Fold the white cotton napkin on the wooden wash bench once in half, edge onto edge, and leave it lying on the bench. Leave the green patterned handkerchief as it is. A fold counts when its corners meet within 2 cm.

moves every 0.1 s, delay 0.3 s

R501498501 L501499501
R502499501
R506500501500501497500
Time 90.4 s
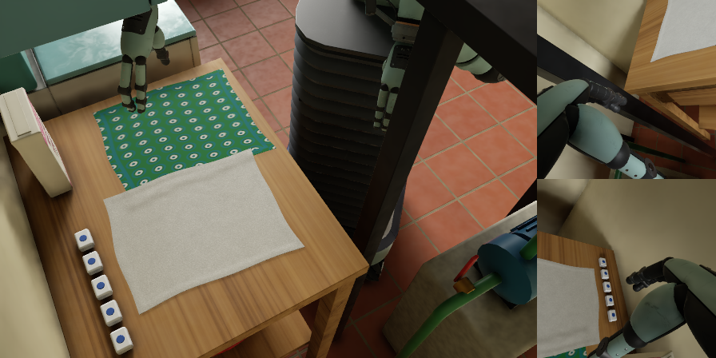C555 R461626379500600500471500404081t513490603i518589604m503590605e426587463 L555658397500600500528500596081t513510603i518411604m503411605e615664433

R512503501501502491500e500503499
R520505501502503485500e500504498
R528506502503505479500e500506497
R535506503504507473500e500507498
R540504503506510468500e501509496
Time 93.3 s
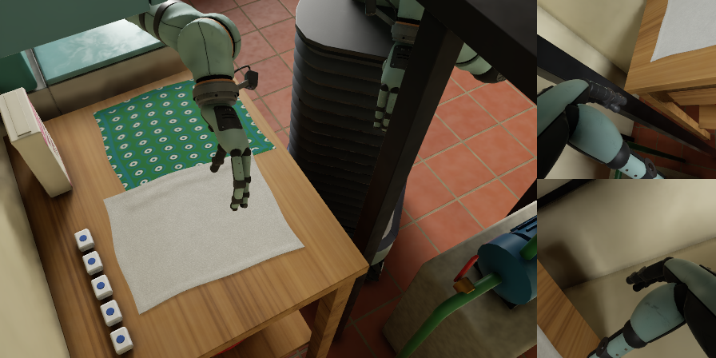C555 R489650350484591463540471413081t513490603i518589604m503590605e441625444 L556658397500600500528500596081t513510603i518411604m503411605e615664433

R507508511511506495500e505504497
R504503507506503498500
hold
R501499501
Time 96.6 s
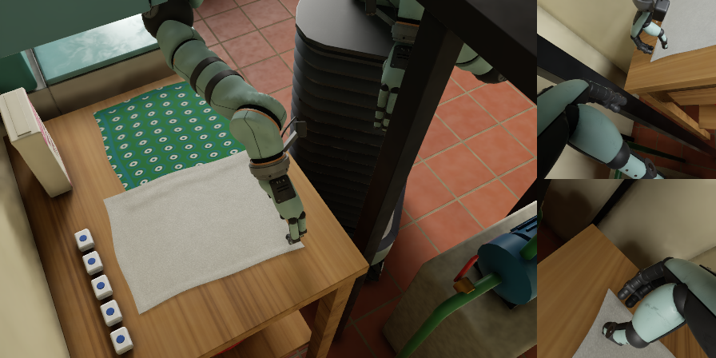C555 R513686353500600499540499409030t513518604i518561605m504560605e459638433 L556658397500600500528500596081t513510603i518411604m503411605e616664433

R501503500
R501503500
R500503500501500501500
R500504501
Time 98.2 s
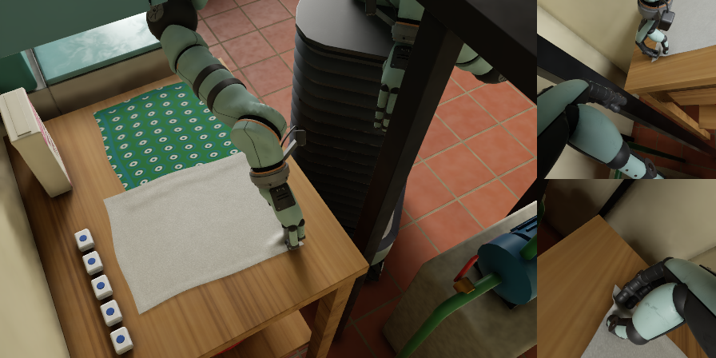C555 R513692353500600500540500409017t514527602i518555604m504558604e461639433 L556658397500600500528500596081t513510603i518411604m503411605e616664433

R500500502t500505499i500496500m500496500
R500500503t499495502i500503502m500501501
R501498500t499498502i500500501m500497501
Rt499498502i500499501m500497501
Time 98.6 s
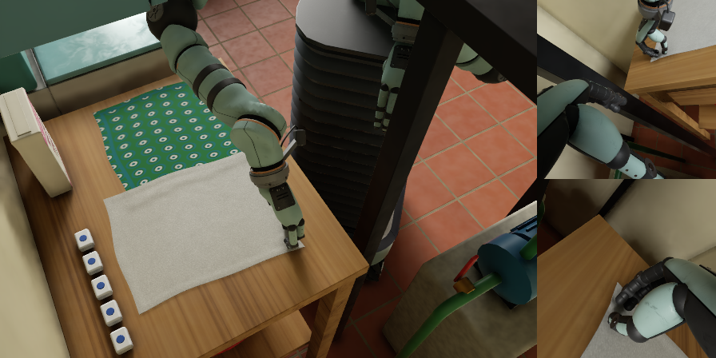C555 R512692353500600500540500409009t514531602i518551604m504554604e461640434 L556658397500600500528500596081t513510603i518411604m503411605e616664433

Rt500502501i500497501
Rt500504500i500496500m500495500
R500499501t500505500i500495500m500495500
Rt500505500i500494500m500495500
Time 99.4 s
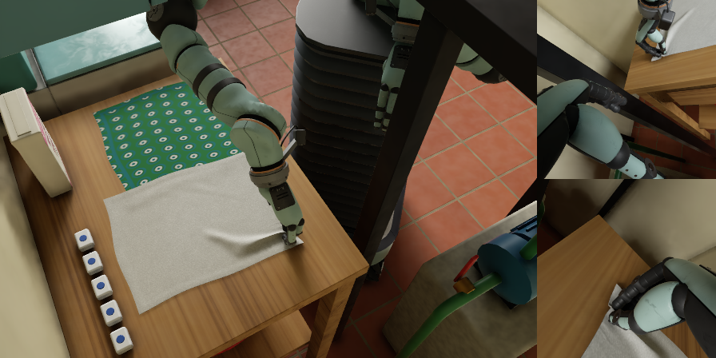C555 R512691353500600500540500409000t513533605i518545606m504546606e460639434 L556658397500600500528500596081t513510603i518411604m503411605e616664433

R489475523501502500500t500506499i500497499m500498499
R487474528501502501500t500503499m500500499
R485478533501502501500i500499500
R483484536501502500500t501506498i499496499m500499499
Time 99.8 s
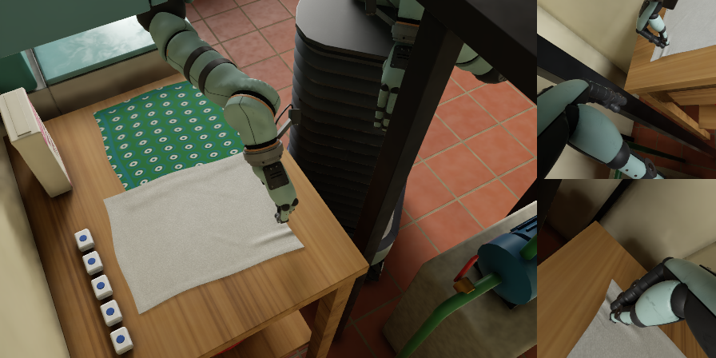C555 R508682361500600501538501408000t512535606i518542606m503541606e453637439 L556658397500600500528500596081t513510603i518411604m503411605e616664433

R483494537501502500500t501507497i499495498m500498499
R484504538501502500500t500503499i499497499m500499500
R487514533501502500500
R492522526502502500500t501504499i500497499
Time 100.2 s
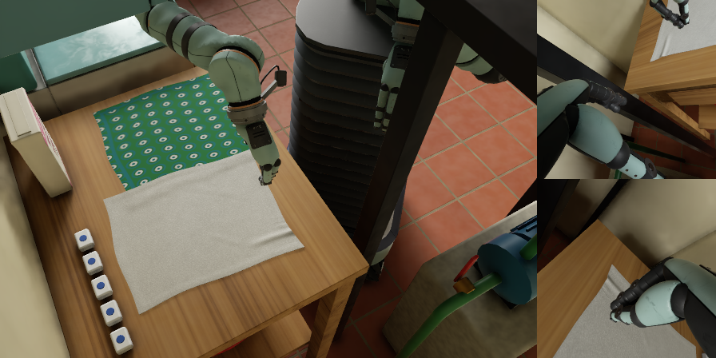C555 R502675374499600501536501407000t512536605i518543606m503542605e446633448 L556658397500600500528500596081t513510603i518411604m503411605e616664433

R496523518t501503499
R499521512501501501500i500497499m500499499
R501517507
R501511504t501504499
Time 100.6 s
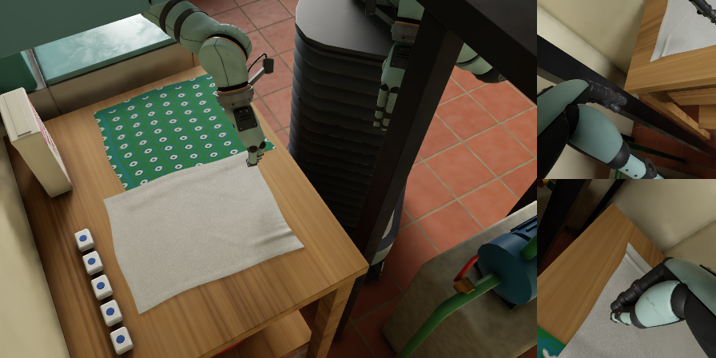C555 R496684388500600503533503406000t512536605i518543606m503542606e442633464 L555658398500600500528500596081t513510603i518411604m503411605e616664433

R501505502
hold
R501499501
hold
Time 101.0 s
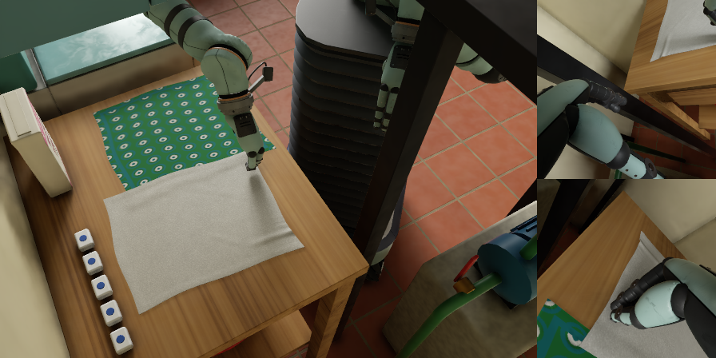C555 R496690390499600503532504405000t512535605i518543606m503542605e443636467 L555658397500600500528500596081t513510603i518411604m503411605e616664433

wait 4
R504492494
R507486485499499500500t500498499i500503500m500505500
R511485476499498500500t500488500i500511500m500511500
R515486469499498500500t500483500i500516501m500520502
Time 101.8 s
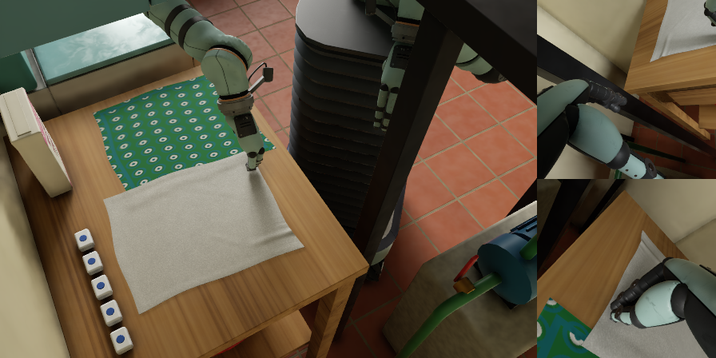C555 R496690389499600504532504405000t512536605i518543606m503542605e443636467 L555658398500600500528500596081t513510603i518411604m503411605e616664433

R518490462499498500500i500515500m500515500
R520493457499497499500
R520497457498497499500
R518502461498497500500
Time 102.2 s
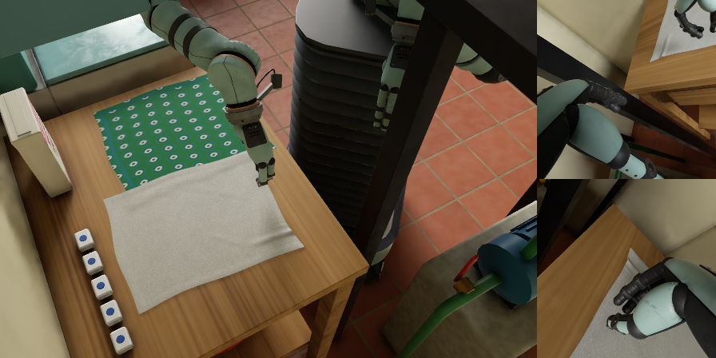C555 R503684375499600502535502406023t512522605i518557606m503558606e447637452 L555658397500600500528500596081t513510603i518411604m503411605e616664433

R515505468
R512507475499499500500
R508507483
R505506490
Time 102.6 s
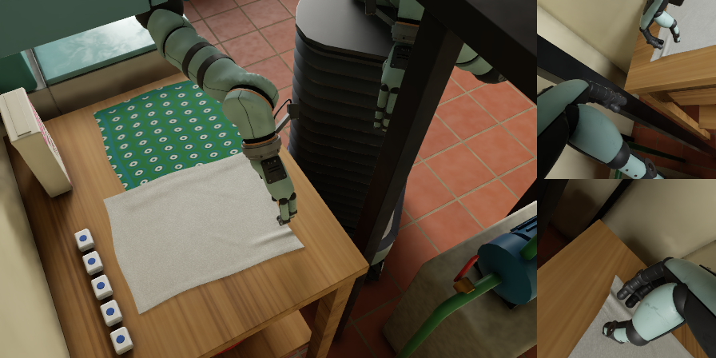C555 R510685359500600501539501408029t512519605i518561606m503561605e454638440 L556658397500600500528500596081t513510603i518411604m503411605e616664433

R502503496499500500500
hold
hold
R500503501
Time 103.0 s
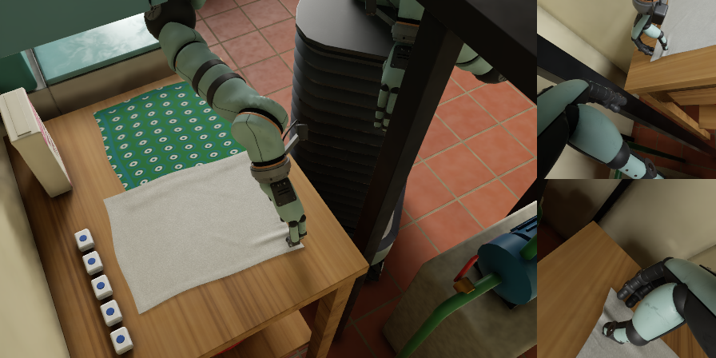C555 R513688352500600500540501408030t512519605i518561606m503561605e461639433 L556658397500600500528500596081t513510603i518411604m503411605e616664433

R500507501
R501506501499500499500
R500505501
hold
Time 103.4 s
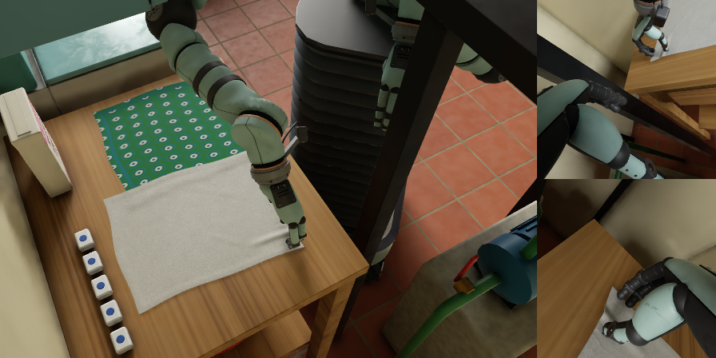C555 R513690352500600500540500408030t512519605i518561606m503561605e461639433 L556658397500600500528500596081t513510603i518411604m503411605e616664433

hold
Rt500505499i500495499m500498500
R500500502t500507499i500493499m500495500
R500501503t500506500i500494500
R499501503i500496500m500495500
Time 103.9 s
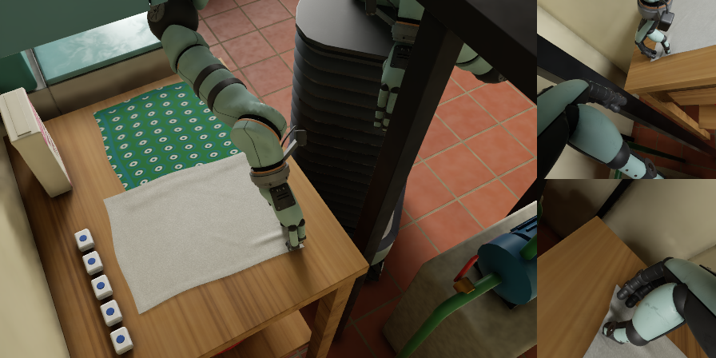C555 R513691352501600499540499408029t512519605i518561606m503561605e461640434 L556658398500600500528500596081t513510603i518411604m503411605e616664433

R499501503t501503500i500496500m500495500
R499502503t501504500i500495500m500495500
R499502504t501504500i500495500m500495500
R499502504i500495500m500495500
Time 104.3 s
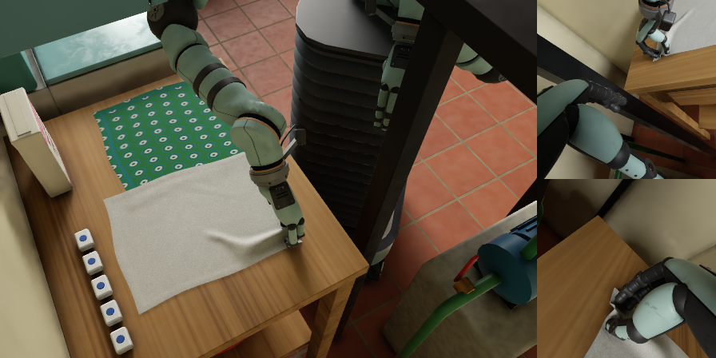C555 R512691353501600499540499408017t512525604i518554605m503555605e461640435 L556658398500600500528500596081t513510603i518411604m503411605e616664433

R499502504t500503500i500495500m500495500
R499502504t500503500i500495500m500495500
R499502504t500503500i500495500m500495500
R499502504t500503500i500494499m500495500
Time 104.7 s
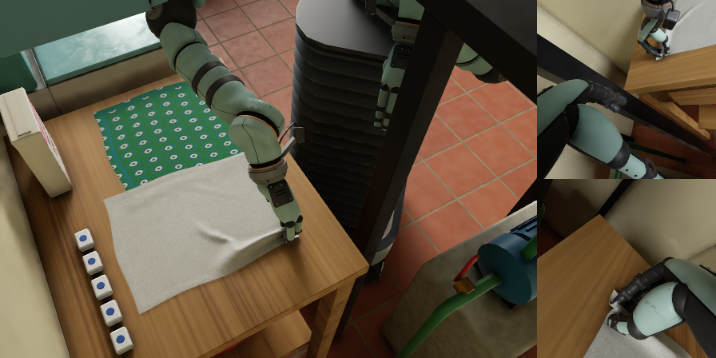C555 R512692354501600499540499408008t513529604i518549605m503550605e460640435 L556658398500600500528500596081t513510603i518411604m503411605e616664433

R499502505t500504500i500494499m500495500
R499502505i499498499m500495500
R498503504t501505500m500494500
Rt501505499i499495498m500498499
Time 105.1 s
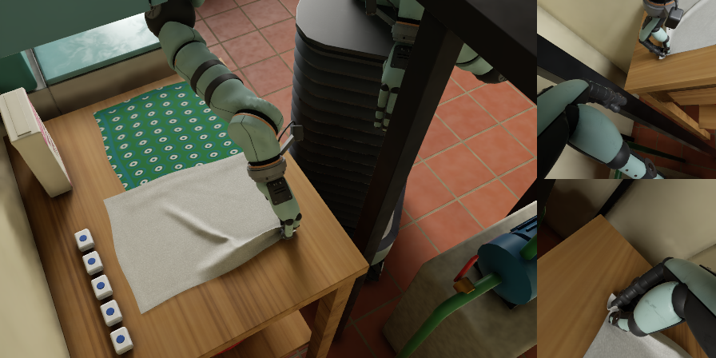C555 R512691355501600499540499408001t512531604i518545606m503545605e459640436 L556658397500600500528500596081t513510603i518411604m503411605e616664433

R499503502t502511497i499491497m501496498
Rt502516495i499488496m501494497
Rt502516494
hold
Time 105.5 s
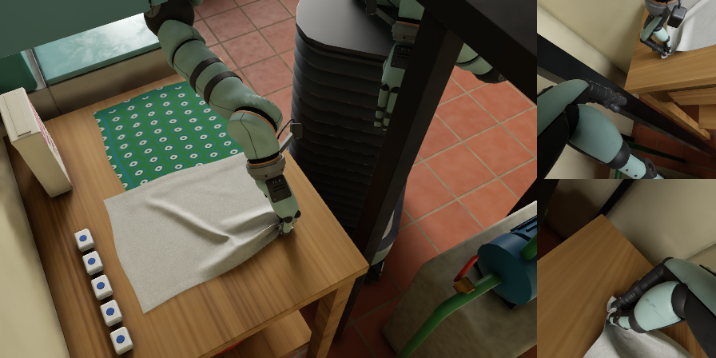C555 R511691356501600499540499408000t512531605i518543606m503542606e459640437 L556658398500600500528500596081t513510603i518411604m503411605e616664433

hold
hold
R498494505
R496489510
R494483515501501500500
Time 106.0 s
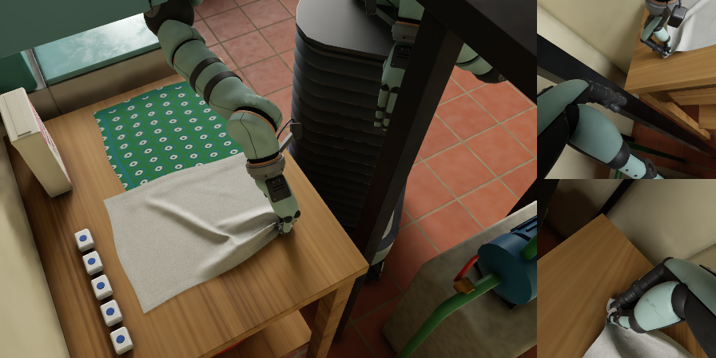C555 R511691356501600499540499408000t512532605i518542605m503541606e459640437 L556658398500600500528500596081t513510603i518411604m503411605e616664433

R491478520501502501500
R488477526501502501500
R485479530501502500500
R484487534502502500500
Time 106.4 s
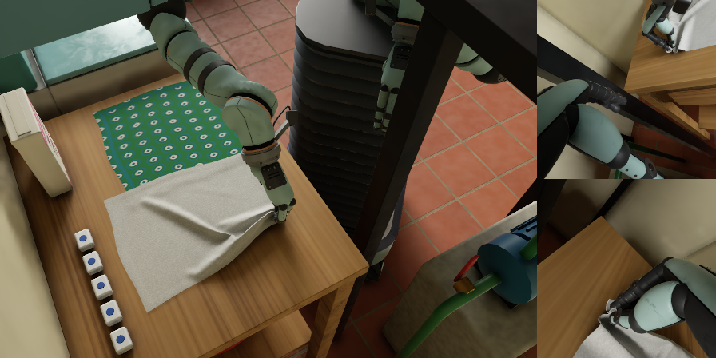C555 R508685362500600500538500408000t512532605i518542605m503541606e453638442 L556658397500600500528500596081t513510603i518411604m503411605e616664433

R484496536502502501500
R487507532502502501500
R491516526501502500500
R496520519501502500500
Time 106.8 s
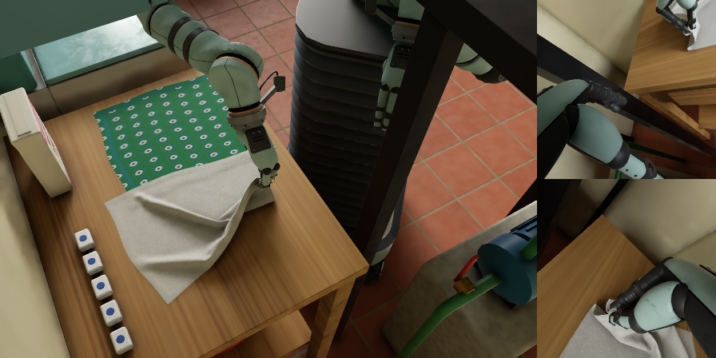C555 R501680377499600502535502406000t512532605i518542605m503541606e445634454 L556658397500600500528500596081t513510603i518411604m503411605e616664433

R499519512
R501515507
R502510504
R501505502501501501500
